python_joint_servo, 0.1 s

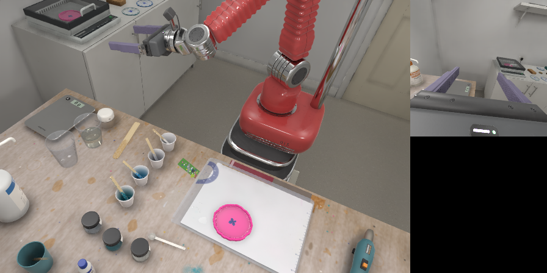R joints 31 3 120 -97 56 -58, 382 -483 364, 2 -97 -23, -100 -1 0, 116. Camera 1065 101 843, -64 -26 -73, -44 89 7
arm.servo_j([0.546, 0.055, 2.100, -1.688, 0.979, -1.012])
arm.gripper.move(0.116)

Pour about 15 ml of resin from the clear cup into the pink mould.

arm.servo_j([0.552, 0.103, 2.081, -1.644, 0.848, -1.048])
arm.gripper.move(0.112)
